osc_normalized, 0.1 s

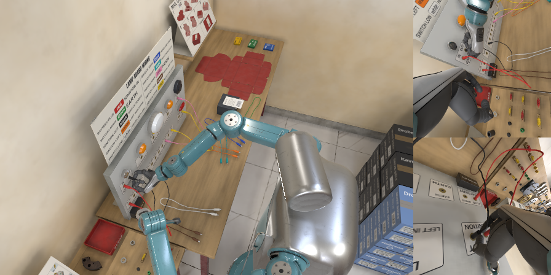R 703 -4 244, 100 1 -8, -6 71 -70, 3, tips 18 33 107, 19 57 108, 7 45 63. L 548 174 239, 2 20 -98, -76 64 11, 12, tips 18 -28 106, 18 -66 107, 7 -44 74. Base. Camera 191 532 1329, 20 -61 -77, -95 -32 0

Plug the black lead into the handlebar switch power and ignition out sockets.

[-0.127, 0.031, 0.064, 0.000, 0.000, 0.000, 0.82, 0.000, -0.008, -0.001, -0.007, 0.020, 0.000, 0.000, -0.001, 0.006, -0.006, 0.021, -0.016, 0.118, -0.033, -0.175, 0.74, 0.000, 0.000, 0.000, 0.000, 0.000, 0.000, 0.000, 0.000, 0.000, 0.000, 0.000, 0.000]
